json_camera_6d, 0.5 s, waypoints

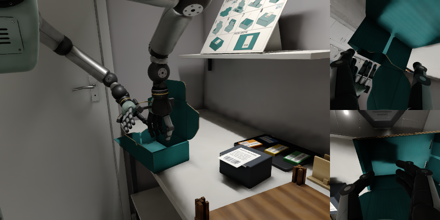R -11 92 813, 5 96 29, -55 -22 81, 50, tips 0 -34 145, 23 33 146, 0 33 147, -23 33 147. L -106 76 978, 53 70 -48, 58 12 80, 126, tips 0 77 144, 23 -76 146, 0 -76 146, -23 -75 146. Base. Camera 1186, -6 -96 -26
{"right": {"position": [-0.011, 0.092, 0.813], "rotation": [-0.833, 0.197, -0.517, -0.551, -0.218, 0.805], "gripper": 0.050, "thumb": [0.000, -0.034, 0.145], "index": [0.023, 0.033, 0.146], "middle": [0.000, 0.033, 0.147], "ring": [-0.023, 0.033, 0.147]}, "left": {"position": [-0.106, 0.076, 0.978], "rotation": [-0.616, 0.708, 0.346, 0.584, 0.116, 0.804], "gripper": 0.126, "thumb": [0.000, 0.077, 0.144], "index": [0.023, -0.076, 0.146], "middle": [0.000, -0.076, 0.146], "ring": [-0.023, -0.075, 0.146]}, "base": [0.000, 0.000, 0.000]}

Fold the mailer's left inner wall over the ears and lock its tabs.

{"right": {"position": [-0.011, 0.135, 0.846], "rotation": [-0.833, 0.197, -0.517, -0.551, -0.217, 0.805], "gripper": 0.050, "thumb": [0.000, -0.034, 0.145], "index": [0.023, 0.033, 0.146], "middle": [0.000, 0.033, 0.147], "ring": [-0.023, 0.033, 0.146]}, "left": {"position": [-0.138, 0.070, 0.990], "rotation": [-0.626, 0.720, 0.299, 0.529, 0.110, 0.841], "gripper": 0.117, "thumb": [0.000, 0.067, 0.145], "index": [0.023, -0.065, 0.147], "middle": [0.000, -0.065, 0.147], "ring": [-0.023, -0.065, 0.147]}, "base": [0.000, 0.000, 0.000]}
